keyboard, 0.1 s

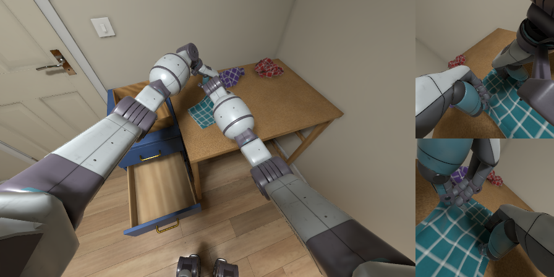R 100 661 688, 0 100 0, 73 0 69, 23, tips 22 38 153, 30 79 154, 6 83 154. L 17 595 778, -1 100 0, -94 -1 -34, 0, tips 22 -53 151, 31 -69 154, 6 -66 152. Base. Head 7 54. Camera 1488, 0 81 58, 100 0 0

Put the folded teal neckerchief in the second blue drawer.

R> x23 thumb 0 4 -1 index 0 -3 -1 middle 0 -2 -1
